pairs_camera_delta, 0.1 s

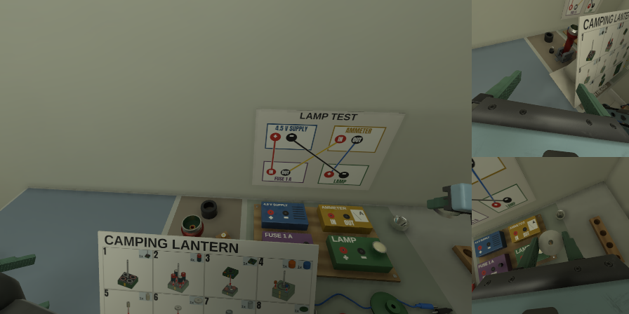R 471 111 486, 16 29 94, 97 14 -20, 45. L -379 236 407, 58 7 81, 71 44 -55, 110. Base. Camera 629, 0 -81 -58

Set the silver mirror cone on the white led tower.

R: position x=-1 y=+0 z=+0 rotation rx=+0.0 ry=+0.1 rz=-0.1 grip=-9 | L: position x=-1 y=+0 z=+0 rotation rx=+0.0 ry=+0.1 rz=-0.1 | base forward=-3 left=+8 turn_left=+0.8
